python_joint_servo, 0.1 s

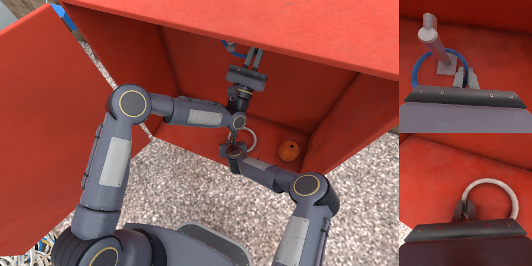R joints 6 99 29 70 25 -28 97, 607 81 652, 60 36 -72, 51 -86 0, 10. L joints 3 71 27 79 -21 -85 140, 716 43 1134, 81 -3 59, -4 -100 0, 10. Torso joints 532. Camera 210 -66 1604, 36 28 -89, 42 -90 -11
right.servo_j([0.106, 1.723, 0.498, 1.227, 0.437, -0.489, 1.685])
right.gripper.move(0.010)
left.servo_j([0.054, 1.238, 0.478, 1.373, -0.371, -1.486, 2.441])
left.gripper.move(0.010)
torso.move(0.532)

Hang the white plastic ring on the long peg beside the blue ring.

right.servo_j([0.106, 1.723, 0.498, 1.227, 0.436, -0.490, 1.685])
right.gripper.move(0.007)
left.servo_j([0.054, 1.238, 0.478, 1.372, -0.372, -1.486, 2.440])
left.gripper.move(0.046)
